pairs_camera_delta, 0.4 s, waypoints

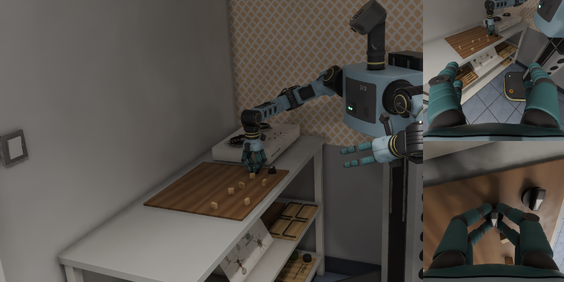R 183 114 2079, 9 95 30, 78 12 -61, 6, tips 18 -10 131, 19 13 131, -19 13 131, -19 -11 131. L 428 36 1345, -26 17 95, 94 -16 29, 112, tips 19 66 131, 19 -66 131, -19 -66 131, -19 66 131. Base. Camera 775, -9 -95 -30

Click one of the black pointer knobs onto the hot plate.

R: position x=-1 y=-10 z=-3 grip=-6 thumb thumb_x=+0 thumb_y=+13 thumb_z=-5 index index_x=+0 index_y=-20 index_z=-10 middle middle_x=+0 middle_y=-20 middle_z=-9 ring ring_x=+0 ring_y=+18 ring_z=-9 | L: position x=+0 y=+0 z=+0 rotation rx=-0.1 ry=+0.0 rz=+0.0 | base forward=+0 left=+0 turn_left=+0.0
